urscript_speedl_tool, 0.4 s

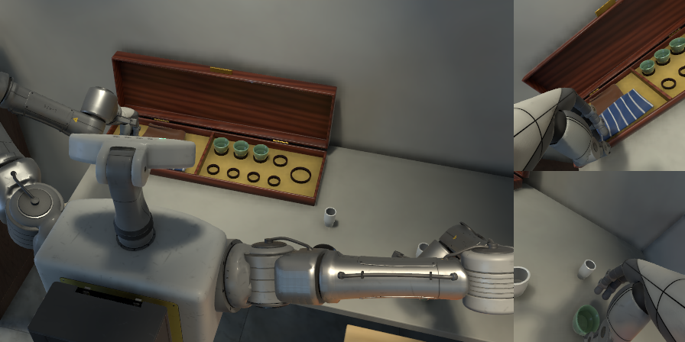R 455 1305 893, 0 100 1, 55 0 84, 61, tips 12 12 134, 26 89 136, 7 89 135, -11 43 71. L -340 1220 1285, -2 100 -9, -23 -9 -97, 9, tips 17 -38 135, 24 -63 135, 6 -63 136, -11 -64 132. Base. Camera 1382, 1 72 70, 100 -2 0

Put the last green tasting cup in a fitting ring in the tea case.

speedl(in_tool([-0.005, 0.001, 0.014, 0.00, 0.00, 0.00]), a=5) # right
rq_move(105) # right
set_thumb([0.000, 0.000, 0.000]) # right
set_index([0.000, 0.000, 0.000]) # right
set_middle([0.000, 0.000, 0.000]) # right
set_ring([0.000, 0.000, 0.000]) # right
speedl(in_tool([0.000, 0.000, 0.000, 0.00, 0.00, 0.00]), a=5) # left
rq_move(233) # left
set_thumb([0.000, 0.000, 0.000]) # left
set_index([0.000, 0.000, 0.000]) # left
set_middle([0.000, 0.000, 0.000]) # left
set_ring([0.000, 0.000, 0.000]) # left
set_base([0.000, 0.000, 0.000])
